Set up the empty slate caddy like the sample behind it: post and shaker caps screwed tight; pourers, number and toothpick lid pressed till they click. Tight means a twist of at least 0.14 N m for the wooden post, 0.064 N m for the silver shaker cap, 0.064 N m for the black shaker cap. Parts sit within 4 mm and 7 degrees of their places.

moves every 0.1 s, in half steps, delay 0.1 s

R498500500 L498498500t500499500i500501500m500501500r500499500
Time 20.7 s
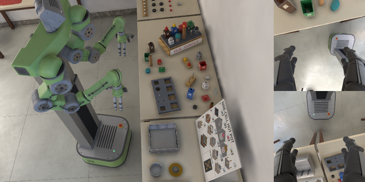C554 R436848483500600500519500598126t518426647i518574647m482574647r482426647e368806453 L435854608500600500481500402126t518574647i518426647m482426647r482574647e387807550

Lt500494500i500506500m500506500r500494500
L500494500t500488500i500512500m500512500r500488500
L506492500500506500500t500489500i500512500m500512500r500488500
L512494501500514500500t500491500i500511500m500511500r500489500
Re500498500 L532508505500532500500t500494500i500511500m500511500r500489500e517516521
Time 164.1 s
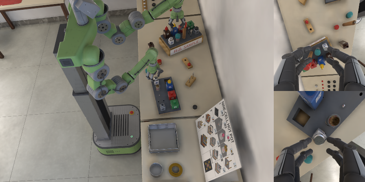C554 R490879550500600500438500422040t518472647i518528647m482528647r482472646e432831501 L537823621500600500400500508042t518529647i518471647m482471647r482529647e466784600

hold
Rt500503500i500497500m500496500r500502500
R500498500t500508500i500491500m500491500r500508500
Rt500506500i500494500m500495500r500506500
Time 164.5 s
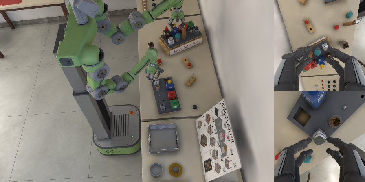C554 R490879551500600500439500421039t518473647i518528647m482527647r482473646e432830501 L537823621500600500400500508042t518529647i518471647m482471647r482529647e466784600

Rt500506498i500491497m500491497r500509498
Rt500510496i500483494m500484494r500516495
Rt500517493i500474489m500475489r500524490
Rt500518493r500520491
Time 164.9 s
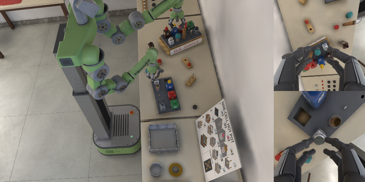C554 R490879551500600500439500421026t518479646i518521646m482512643r482487643e432830501 L537823621500600500400500508042t518529647i518471647m482471647r482529647e466784600

R500498500500508500500t500520493i500473489m500486494r500514494
R504498504500546500500
R508498506500586500500
R512498507500608500500i500472488
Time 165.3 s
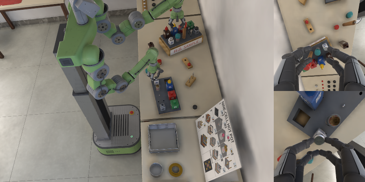C554 R491879551500600500422500437025t518480646i518521646m482505641r482494641e434831502 L537823621500600500400500508042t518529647i518471647m482471647r482529647e466784600

R514500505500612500500
R516500501502610500500
R514500497502612500500
R514500493500612500500
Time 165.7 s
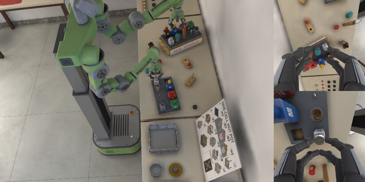C554 R494879553500600501400500503025t518480646i518521646m482505641r482494641e436833504 L537823621500600500400500508042t518529647i518471647m482471647r482529647e466784600

R512500491500612500500
R511500488500610500500
R509500486500610502500
R505500484502612502500
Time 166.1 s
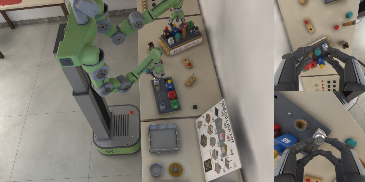C554 R497879551501600500435500576025t518480646i518521646m482505641r482494641e438836505 L537823621500600500400500508042t518529647i518471647m482471647r482529647e466784600

R503500482502612500500
R499500482500610500500
R497500484500604500500
R496500490500566500500
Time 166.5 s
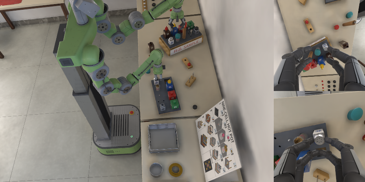C554 R498879547500600500511500599025t518480646i518521646m482505641r482494641e439838504 L537823621500600500400500508042t518529647i518471647m482471647r482529647e466784600

R496498496502524500500
hold
R498500500500500500500
hold
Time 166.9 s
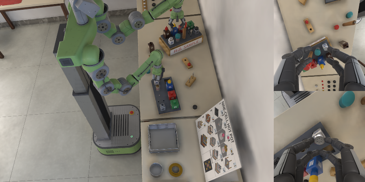C554 R498879546500600501540500592025t518480646i518521646m482505641r482494641e438840503 L537823621500600500400500508042t518529647i518471647m482471647r482529647e466784600

hold
Rt500515494i500479492m500491496r500509496
Rt500505499i500492498m500497499r500503499
R500498498502498498500t500499500i500501500m500501500r500499500
R500498500500490498500t500499500i500501500m500501500r500499500
R500500506500454500500t500499500i500502500m500502500r500498500
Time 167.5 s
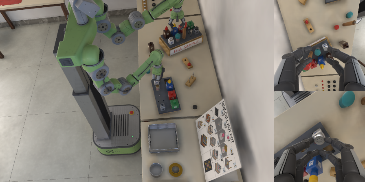C554 R498879546500600500539500592027t518478647i518522646m482506642r482493642e438840503 L537823621500600500400500508042t518529647i518471647m482471647r482529647e466784600

R499500512500414500500t500498500i500502500m500502500r500498500
R497498514500394498500t500495500i500506500m500508501r500492501
R495498514500390498500t500493500m500515503r500486503
R491498514500388500500t500495500i500503500m500516504r500485504
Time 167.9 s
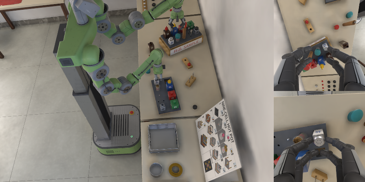C554 R498879549500600500487500599034t518475647i518525647m482509642r482490642e439838504 L537823621500600500400500508042t518529647i518471647m482471647r482529647e466784600

R489498514500386500500t500499500m500513503r500488503
R486500509500388500500m500508502r500493502
R484498507500388500500r500496501
R482498503502388500500t500501500
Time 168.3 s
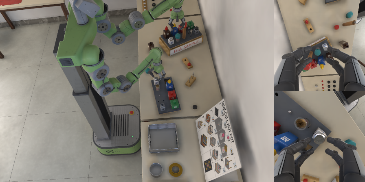C554 R497879552500600500418500558041t518471647i518528647m482525646r482475646e438835505 L537823621500600500400500508042t518529647i518471647m482471647r482529647e466784600

R482498501502388500500
R480500495500388498500m500501500r500499500
R482498493500388498500
R482498489500388500500
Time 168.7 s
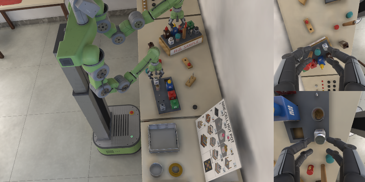C554 R493879552500600500402500478040t518472647i518528647m482527646r482473647e435833503 L537823621500600500400500508042t518529647i518471647m482471647r482529647e466784600

R484500489500396500500
R490500492500434500500
R496498496500476500500
hold
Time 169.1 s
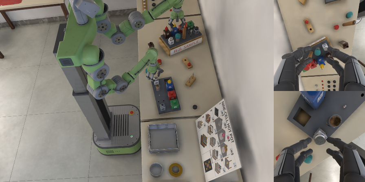C554 R490879551500600500440500420040t518472647i518528647m482528646r482472647e432831501 L537823621500600500400500508042t518529647i518471647m482471647r482529647e466784600

hold
Rt500503500i500497500m500498500r500503500
Rt500509500i500492500m500492500r500509500
Rt500512500i500488500m500489500r500511500
Rt500504499i500493498m500494499r500507498
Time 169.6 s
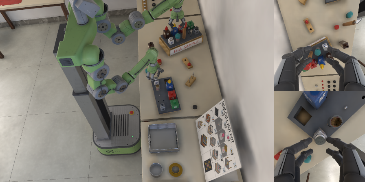C554 R490879551500600500440500420031t518477647i518524647m482524646r482477647e433831501 L537823621500600500400500508042t518529647i518471647m482471647r482529647e466784600

Rt500507496i500485494m500488495r500513494
Rt500514493i500475489m500481491r500520490
R500500500500506500500t500518492i500476489m500480491r500519491
R504498502500546500500t500521492i500474489m500485493r500515494e506498504 Le502502500
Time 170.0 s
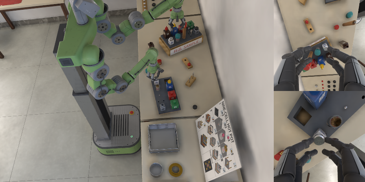C554 R490879551500600500440500420026t518478646i518521645m482511642r482491642e433831501 L537823621500600500400500508042t518529647i518471647m482471647r482529647e466784600

R508498506500588500500m500489496r500510497
R512500507500608500500
R514500505500612500500r500510496
R516500501500612500500
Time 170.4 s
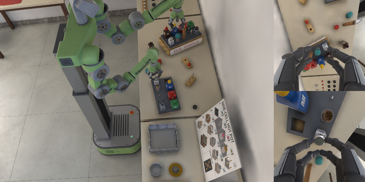C554 R492879552500600500408500461025t518480646i518521646m482506641r482495641e435832503 L537823621500600500400500508042t518529647i518471647m482471647r482529647e466784600

R516500499500612500500
R514498493500612500500
R512500491500612500500
R511500488500612500500
